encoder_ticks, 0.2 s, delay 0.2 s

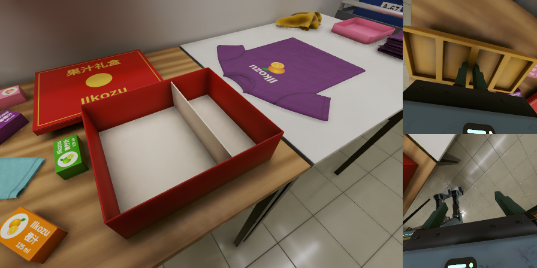R joints 37 121 32 117 -46 103 -140, 335 -356 241, 0 0 -100, 0 -100 0, 110. L joints 149 72 -105 47 89 -102 18, 458 719 81, 0 0 -100, 70 -72 1, 15. Torso joints 302. Base. Head 3 49. Camera 224 4 339, 66 3 -75, 5 -100 0
2468,3420,2417,3376,1529,3219,459,110,3747,2871,857,2585,3063,886,2253,15,302,0,0,2048,2082,2602

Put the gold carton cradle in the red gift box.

2468,3420,2417,3376,1529,3219,459,110,3779,2888,875,2654,3048,844,2303,11,302,0,0,2048,2081,2602
